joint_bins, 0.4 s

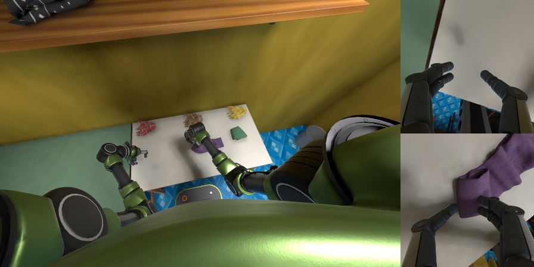R joints -23 4 83 15 -64 147, 468 -46 43, -13 -17 -98, -60 -77 21, 35, tips 0 -26 145, 12 26 146, -12 26 146. L joints 29 -6 103 40 -101 89, 408 320 106, -1 0 -100, 36 -93 0, 50, tips 0 34 145, 12 -33 146, -12 -33 146. Torso joints 740. Base. Head -11 63. Camera 95 -11 945, 45 -9 -89, -19 -98 0

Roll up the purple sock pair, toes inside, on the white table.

128 129 121 129 133 127 72 128 127 128 128 129 129 128 129 129 128 128 128 128 128 128 102 128 128 128 128 128 128 128 128 128 128 128 128 128 128 128
